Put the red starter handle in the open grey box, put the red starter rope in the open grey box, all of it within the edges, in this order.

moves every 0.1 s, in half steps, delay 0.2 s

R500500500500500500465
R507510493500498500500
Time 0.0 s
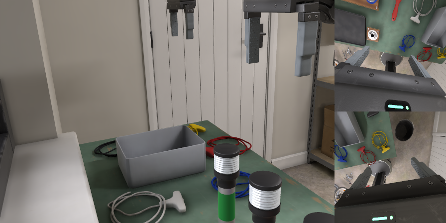C518 R509529502500600500466500594110e558454541 L539529371500600500466500594110e603456365

R516528479500496500500
R526550465500494500500
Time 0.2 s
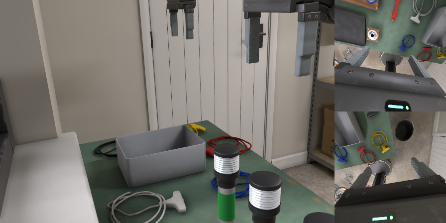C518 R509529502500600500466500594103e558454541 L539529371500600500466500594110e603456365

R536570451500492500500
R542578444500492500500
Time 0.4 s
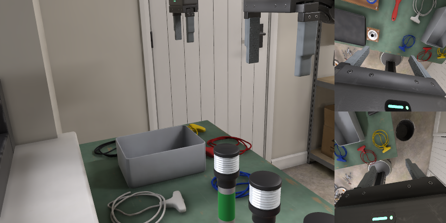C518 R511533499500600500464500593076e557455541 L539529371500600500466500594110e603456365

R544580442500492500500e474532484
R544580442500490500500e473532476
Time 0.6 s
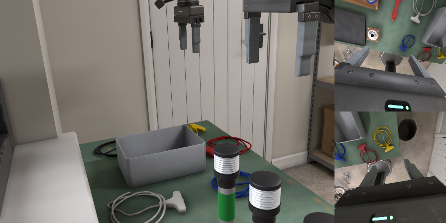C518 R515541494500600500461500592075e555458542 L539529371500600500466500594110e603456365

R544580442499490499500e470534470
R544580442499490499500e464550471
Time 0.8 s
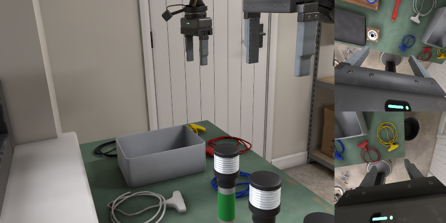C518 R520549488500600501459499591075e552462540 L539529371500600500466500594110e603456365

R544582442500490500500e461560465
R542582444499490501500e465558458
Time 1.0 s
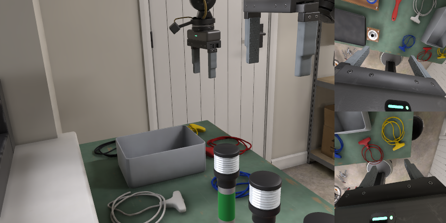C518 R525558482500600500455500590075e549465536 L539529371500600500466500594110e603456365

R542580444497492500500e470552449
R544578442499492499500e474548442
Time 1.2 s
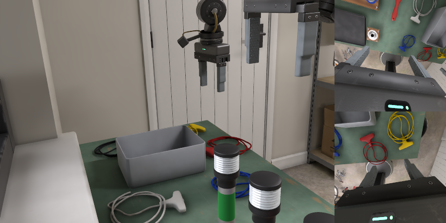C518 R529567476500600501452499588075e545472532 L539529371500600500466500594110e603456365

R543576447500490500500
R536566454500492500500
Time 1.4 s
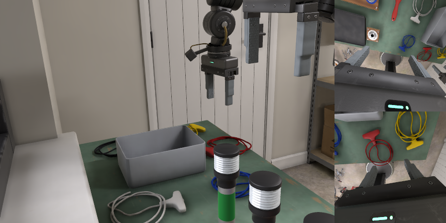C518 R534575471500600500450500586075e542477527 L539529371500600500466500594110e603456365

R525548466500494500500
R515526481
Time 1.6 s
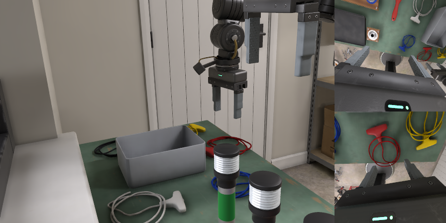C518 R539583465500600501446499584075e540482520 L539529371500600500466500594110e603456365

hold
R503502500
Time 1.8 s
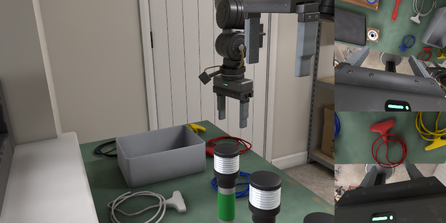C518 R541587462500600501445499584075e538486515 L539529371500600500466500594110e603456365

hold
R500500500500500500492
